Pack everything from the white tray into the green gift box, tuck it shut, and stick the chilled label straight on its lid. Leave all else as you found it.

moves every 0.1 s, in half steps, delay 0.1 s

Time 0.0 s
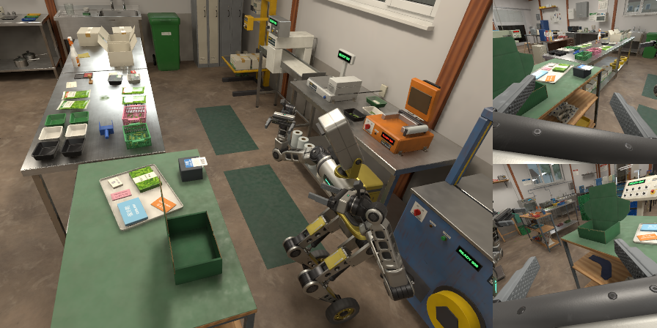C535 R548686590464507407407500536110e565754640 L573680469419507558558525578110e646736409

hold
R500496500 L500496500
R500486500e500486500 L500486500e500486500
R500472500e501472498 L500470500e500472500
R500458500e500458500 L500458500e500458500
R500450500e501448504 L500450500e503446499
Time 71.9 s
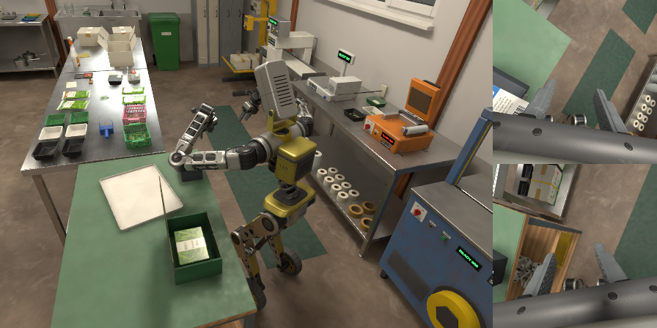C535 R510713665454588512564524573056e598695682 L459713620493588546579477557056e434702542

L500500500 B496501451
B496501457
B497500463
L498500499 B498500470
B498500477
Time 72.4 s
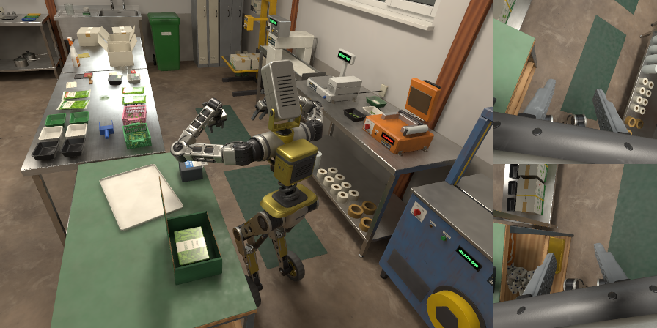C535 R528713670457588519576524561056e617695672 L471713634500588547587477543056e434702560

R498500499 B498500484
L499500497 B499500491
R498500499 B498500497
B492500503
B481500508
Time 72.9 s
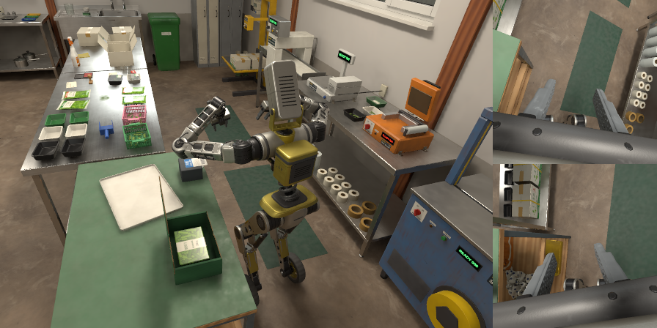C535 R533713671458588521578524558056e621695669 L474713637502588547589477539056e434702562

B469499512
B458499516
B449499519
B443499522
B438499525
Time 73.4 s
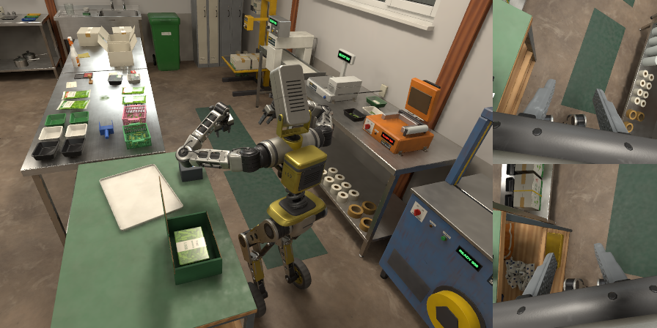C535 R538713652457588518575523562056e626695654 L481713614500588547587477544056e447702534

R500500500 B434499526
B433498526
B434498526
L500500500 B437498525
B442499523
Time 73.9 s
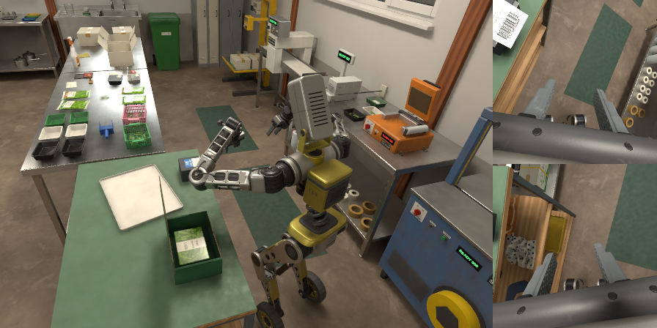C535 R548713619455588514568523569056e636695630 L495713577495588547582477552056e469702494

B449499520
B457499517
L499502504 B467500513
B478500509
R499502502 B490500504
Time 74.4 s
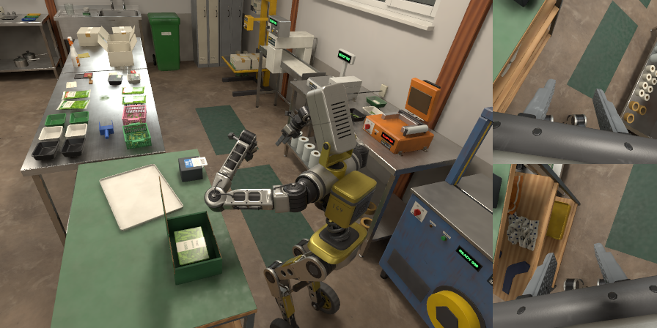C535 R557713598454588511564523574056e643695616 L507713552492588546578477557056e484702471

B498500504
L499500502 B502500509
B502500518
B503500527
R498500499 B504500536
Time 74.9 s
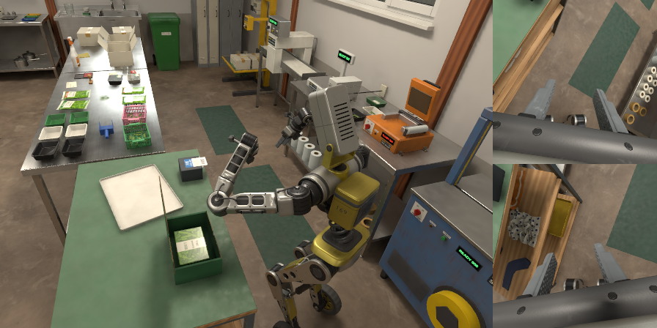C535 R554713596454588509561524576056e637695618 L505713548490588546576477561056e485702465

L498500499500498500500 B505500544
R498500499 B505501552
L501500498 B506501559
B507500565
R498500499500498500500 B507500569
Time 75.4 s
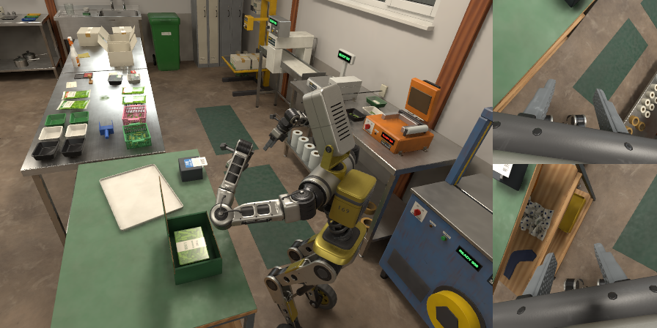C535 R533713586453588501545523586056e609695624 L495713530482588543563477574056e491702443

B508501574
L499500497 B508501578
B509501581
B509500582
B509500583
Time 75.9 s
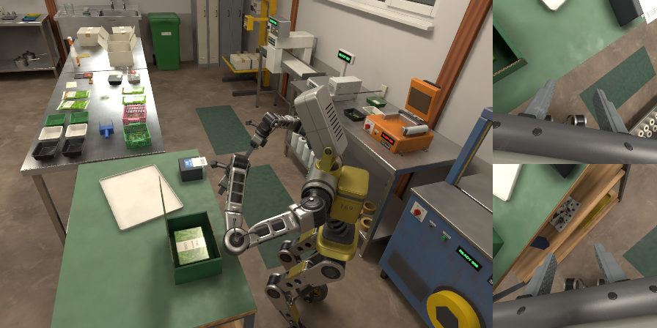C535 R507713564455588487518524595056e568695621 L486713499470588536539477589056e508702415

B509501583
B509501582
B509501580
B508500577
B508500573
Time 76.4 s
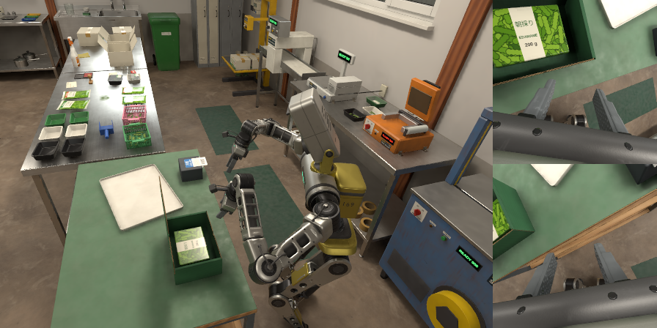C535 R487713533461588474489523597056e528695607 L487713465461588526510477597056e533702391

B508501568
B507501562
B506500555
L501500503 B505500548
B504500541
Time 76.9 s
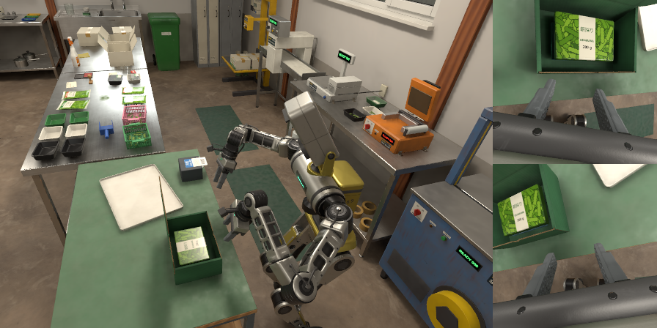C535 R478713506468588466466523591056e502695588 L494713440456588516488477596056e555702380

R499500502 B504500533
B503500525
L497500501 B502500516
R501500503 L497500501
hold
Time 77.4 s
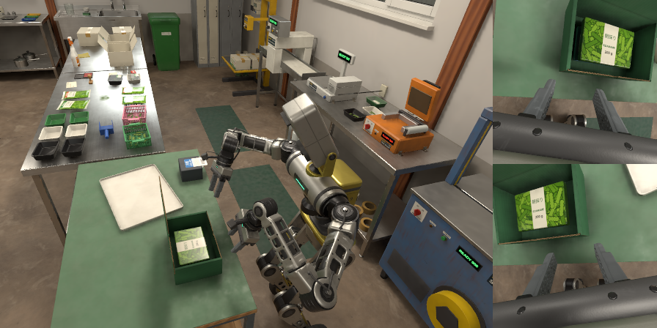C535 R477713495472588463458523587056e494695581 L499713430454588511478477595056e563702377

R499500502500502500500
hold
hold
hold
R486490497501494503500 L487490494497506501500
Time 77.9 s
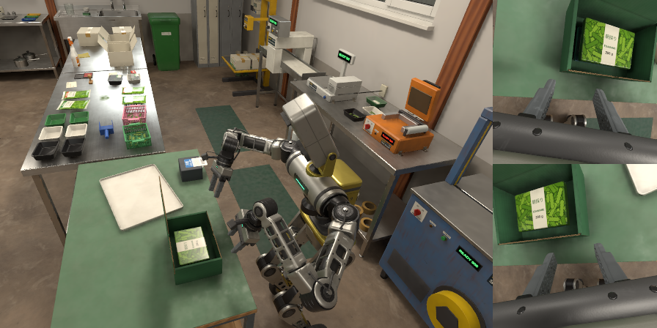C535 R477713495471588463458523588056e494695581 L498713431454588511478477595056e563702377

R466478495504488506500 L470480484493512502500
R439464492509476509500 L447464470487524502500
R420452488514464515500 L429452460480536502500
R408442486517456518500 L418442454475546504500
R403440487520450521500 L415440453471552505500
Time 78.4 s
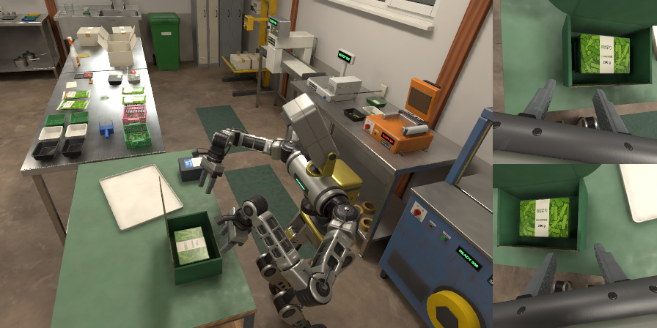C535 R462704493471589464439512578056e491690573 L486704424456589511499488599056e555695381

R401442488520448521500 L413442452471552505500
R399448486518450521500 L411450451473550506500
R401468486517454518500 L411470451475546504500
R407490488516462516500 L416492453477540505500
R425506490511472512500 L434506463484528505500
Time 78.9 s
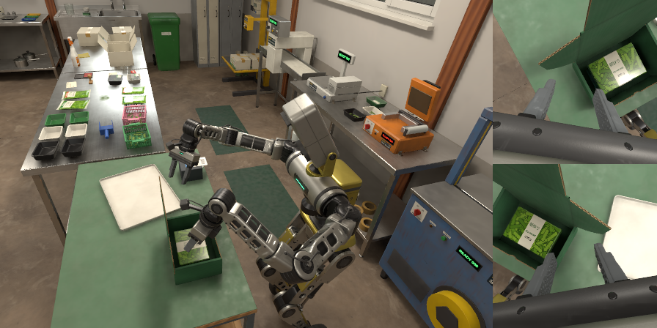C535 R436692489472590466411489544056e488680556 L463692411457590509543511589056e543682391

R450510492508482509500 L456510475491518503500
R475508498 L479506487
R492502499 L493504496497502501500
hold
R500500500499500502500 L500500500
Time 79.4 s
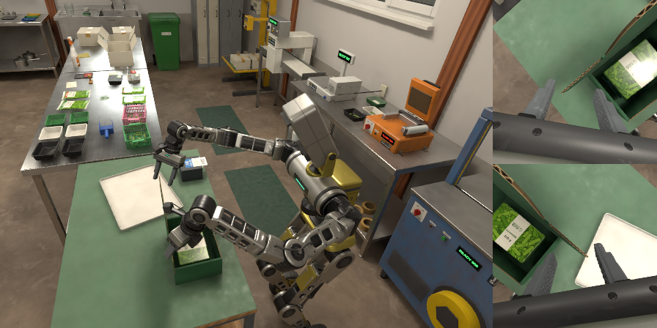C535 R427694488471590467407483533056e487678551 L455694406457590508553518583056e541681395

hold
hold
R496516494 L492516504
R489532488 L484532505
R486540485 L479540506
